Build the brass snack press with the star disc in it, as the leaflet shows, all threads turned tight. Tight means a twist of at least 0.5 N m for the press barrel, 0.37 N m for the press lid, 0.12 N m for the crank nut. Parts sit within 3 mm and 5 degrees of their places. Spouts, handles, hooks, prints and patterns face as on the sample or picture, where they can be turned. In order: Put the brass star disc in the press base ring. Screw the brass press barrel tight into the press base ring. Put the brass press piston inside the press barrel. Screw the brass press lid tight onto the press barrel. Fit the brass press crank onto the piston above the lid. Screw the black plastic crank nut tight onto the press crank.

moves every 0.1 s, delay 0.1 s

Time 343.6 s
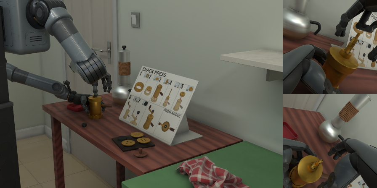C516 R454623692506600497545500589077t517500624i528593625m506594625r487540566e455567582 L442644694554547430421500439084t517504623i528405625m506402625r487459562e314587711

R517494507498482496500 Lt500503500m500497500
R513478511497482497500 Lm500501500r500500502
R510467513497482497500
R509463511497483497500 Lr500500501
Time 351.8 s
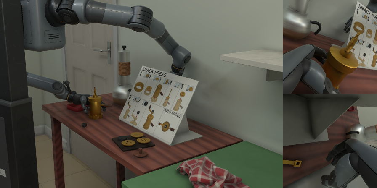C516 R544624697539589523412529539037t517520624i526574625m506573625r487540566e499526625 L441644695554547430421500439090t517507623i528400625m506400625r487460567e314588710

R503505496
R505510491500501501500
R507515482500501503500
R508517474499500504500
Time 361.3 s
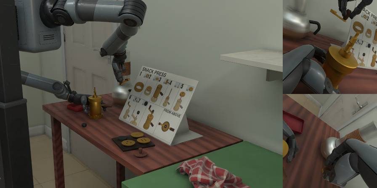C516 R474606704520598495480509598010t517532623i524558625m506559625r486543557e490519605 L442644694553547430420500439090t517507623i528400625m506400625r487460567e314589710

R500500499t501510497m500494497 L507500514 B486500494
L507499515500499500500 B485500493
R501499499 L507500515500499500500 B484500493
L508500515500498500500 B484500494
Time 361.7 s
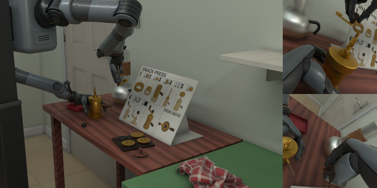C516 R472607698520598494482509598011t517531623i524558625m506559625r486543557e487519599 L442644694553547429420500440090t517507623i528400625m506400625r487460567e315588711

L508500516 B484500494
R499500500 L508499517500499500500 B483500493
R500500500 L508500518501499500500 B483500492
R500500499 L508500517501498500500 B483500493
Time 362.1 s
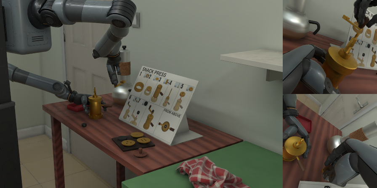C516 R468606690520598494484510598011t517531623i524558625m506559625r486543557e482519591 L442644694553547429420500440090t517507623i528400625m506400625r487460567e315588711

L508499516500498500500 B483500493
L508500517 B483500493
L508500517500499500500 B484500493
L508500517500498500500 B484500493
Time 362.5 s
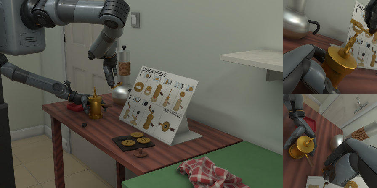C516 R465606682520598494486509599011t517531623i524558625m506559625r486543557e476519583 L442644694553547429420500440090t517507623i528400625m506400625r487460567e316587711

R500500501 L507500516 B484500494
L507499515500499500500 B485500494
R499499500 L506500514500499500500 B486500494
L506500513500498500500 B487500494
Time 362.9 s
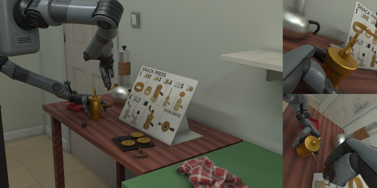C516 R461606674520598493488509599011t517531623i524558625m506559625r486543557e469519574 L442644694553547429420500440090t517507623i528400625m506400625r487460567e317584712

R500500501 L506500513 B487500495
R500500501 L505500512 B488500496
R499500501 L504500511500499500500 B490500496
L503500511 B491500496
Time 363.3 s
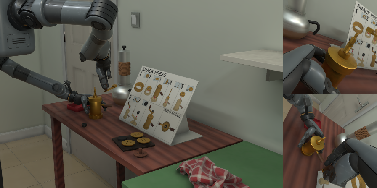C516 R458606670520598493489509599011t517531623i524558625m506559625r486543557e466519570 L442644694553547429420500440090t517507623i528400625m506400625r487460567e317583712

R500500501 L503500509500499500500 B492500497
R500500502 L503500507 B494500497
L502500505 B495500498
L501500505501499500500 B496500499
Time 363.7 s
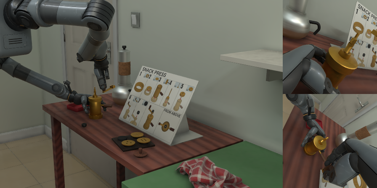C516 R456606667520598493490509599011t517531623i524558625m506559625r486543557e463519567 L442644694553547429420500439090t517507623i528400625m506400625r487460567e318581713

R499500501 L500500504
R498499501500499500500
R499499502 L500500502
hold
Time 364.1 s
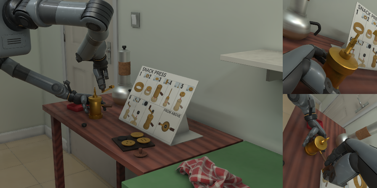C516 R456606666520598493490509599011t517531623i524558625m506559625r486543557e463519566 L442644695554547430421500439090t517507623i528400625m506400625r487460567e317581712

hold
hold
hold
R496497503500502500500
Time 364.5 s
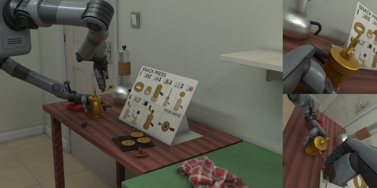C516 R456606667520598493489510599011t517531623i524558625m506559625r486543557e463519566 L442644695554547430421500439090t517507623i528400625m506400625r487460567e317581712

R491495507500504501500
R483492513499507502500
R476489518498510503500
R470488522498512504500
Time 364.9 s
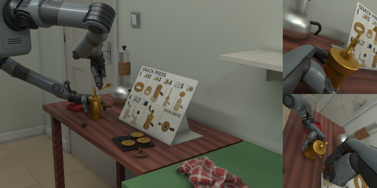C516 R450604671517598490497510599011t517531623i524558625m506559625r486543557e464522569 L442644695554547430421500439090t517507623i528400625m506400625r487460567e317581712

R468489523499513503500
R469494523498513503500t502512497i499493497m500493497
R471499522498512503500t502514496i499492496
R475505519498510502500t502516495i499491496m500492496e501524534
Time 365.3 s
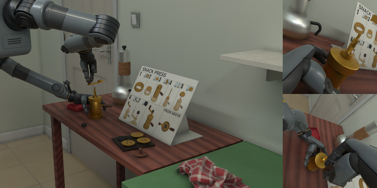C516 R437601681509598485515513598010t517531623i524558625m506559625r486543557e467532581 L442644695554547430421500439090t517507623i528400625m506400625r487460567e317581712

R480510514498508501500e499519528
R488511508499505501500
R495510504t502510498i500494498m500494498
R498507500
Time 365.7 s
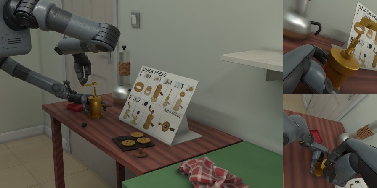C516 R430605686506598482525516596010t517532623i524558624m506559624r486543557e466541592 L441644695554547430421500439090t517507623i528400625m506400625r487460567e318581712

hold
Rm500494497
hold
hold
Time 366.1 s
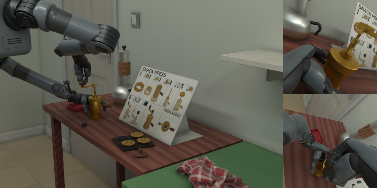C516 R429606686506598482525516596011t517531623i524558624m506559625r486543557e466542593 L442644695554547430421500439090t517507623i528400625m506400625r487460567e318581712

R501501501
R501504502
R501506501
R501506500
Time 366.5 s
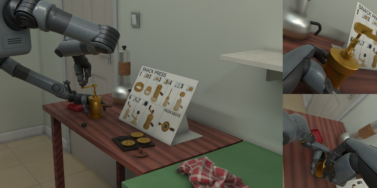C516 R430607686506598482525516596011t518531624i524558624m506559625r486543557e466543593 L442644695554547430421500439090t517507623i528400625m506400625r487460567e318581712

R500506500501500500500
R499507500
R499507500
R500506500
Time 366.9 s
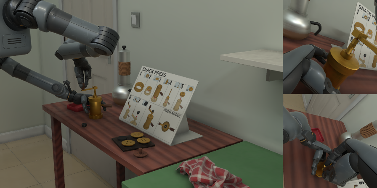C516 R430610686506598483525515596011t518531624i524558624m506559625r486543557e465544593 L442644695554547430421500439090t517507623i528400625m506400625r487460567e318581712

R500506500
R500506500
Rt500512497m500495498
hold
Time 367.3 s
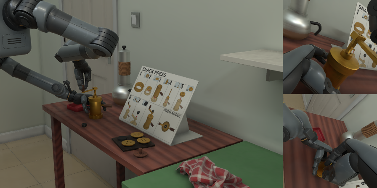C516 R430612686506598483525515596011t518530624i524558624m506558624r486543557e465546593 L441644695554547430421500439090t517507623i528400625m506400625r487460567e318581712

hold
R501499500
R501496501t500514495m500494497
R501494501t501511496m500495497
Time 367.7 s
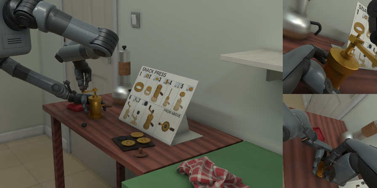C516 R430612686506598483525515596011t517531624i524558624m506559625r486543557e465546593 L442644695554547430421500439090t517507623i528400625m506400625r487460567e318581712

R501494501m500494497
Rt501510497
hold
hold
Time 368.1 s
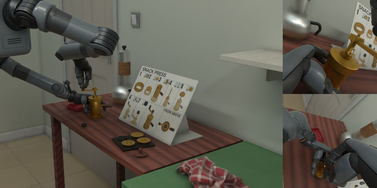C516 R430610687506598483525515596010t517532623i524558624m506559625r486543557e465545593 L442644695554547430421500439090t517507623i528400625m506400625r487460567e318581712

R500501500
R499503499
R499504499
R499504500
R499504499
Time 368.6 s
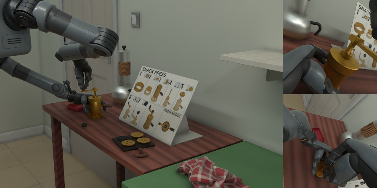C516 R430611686506598483525515596010t517532623i524558624m506559625r486543557e465545593 L442644695554547430421500439090t517507623i528400625m506400625r487460567e318581712

R499503499
hold
hold
R500500500t501508499i500495499m500495498
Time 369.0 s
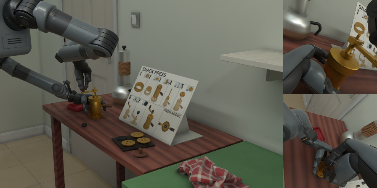C516 R430613686506598483525515596010t517532623i524558624m506559625r486543557e464546592 L442644695554547430421500439090t517507623i528400625m506400625r487460567e318581712

Rt500503499i500498499m500498499
Rt500500499i500501500m500501500
Rt500499500
Rt500499500i500502500m500502500
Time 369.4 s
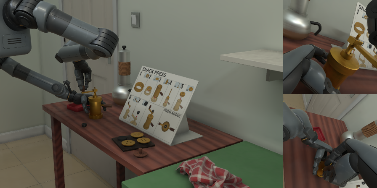C516 R430613686506598483525515596013t517530623i525559625m506560625r486543557e464546592 L442644695554547430421500439090t517507623i528400625m506400625r487460567e318581712

Rt500498500i500503500m500503500
Rt500494500i501508500m500508500r500499501
Rt500489500i501513500m500513500r500499505
Rt500488500i501514500m500513500r500499505
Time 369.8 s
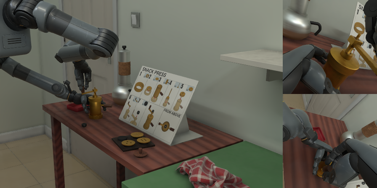C516 R430613686506598483525515596020t517527623i525563625m506564625r486543557e464546592 L442644695554547430421500439090t517507623i528400625m506400625r487460567e318581712

Rt500493500r500499505
Rr500499505
Rr500499504
Rr500499503
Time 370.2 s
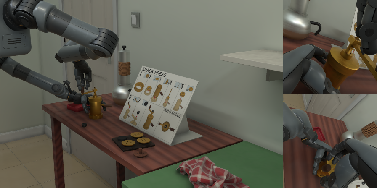C516 R430613686506598483525515596044t517517623i526577625m506577625r487541564e465546592 L442644695554547430421500439090t517507623i528400625m506400625r487460567e318581712

hold
hold
R500494500
R501486499500499500500
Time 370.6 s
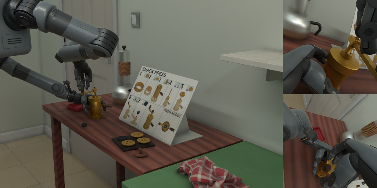C516 R430613686506598483525515596044t517516623i526577625m506577625r487540566e465546592 L442644695554547430421500439090t517507623i528400625m506400625r487460567e318581712

R506476497500497500500
R513472494501494501500
R526484490502489503500
R536502485503484504500e502466465
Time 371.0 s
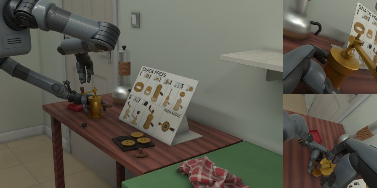C516 R434603685506599485518514597044t517516623i526577625m506577625r487540566e466540589 L441644695554547430421500439090t517507623i528400625m506400625r487460567e318581712

R541513482504482504500e499466467
R539516481504481504500e497472475
R530518479504481503500
R517522478505482503500
